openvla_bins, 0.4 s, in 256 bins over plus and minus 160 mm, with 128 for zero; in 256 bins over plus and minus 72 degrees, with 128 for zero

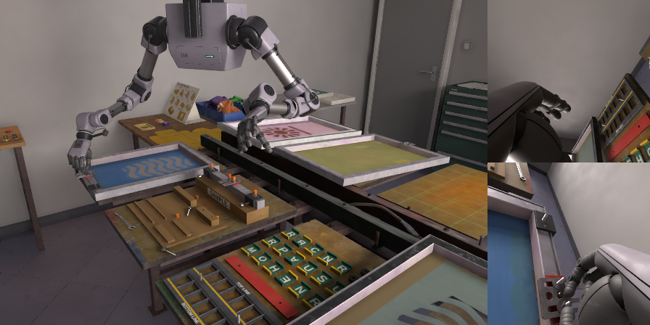R -676 39 1624, -1 93 37, -10 37 -92, 3, tips 16 33 108, 22 60 110, 5 43 74, -11 40 66, -27 38 59. L 39 -42 1164, 30 91 -30, 71 0 70, 96, tips 15 12 123, 26 -105 124, 5 -106 125, -16 -106 122, -40 -102 103. Base. Camera 668, 0 -93 -36

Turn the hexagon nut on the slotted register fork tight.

128 128 128 128 125 126 0 128 132 128 128 124 128 128 128 128 128 128 128 128 128 128 128 128 128 128 128 128 255 128 128 128 128 128 128 128 128 128 128 128 128 128 128 128 128 128 128
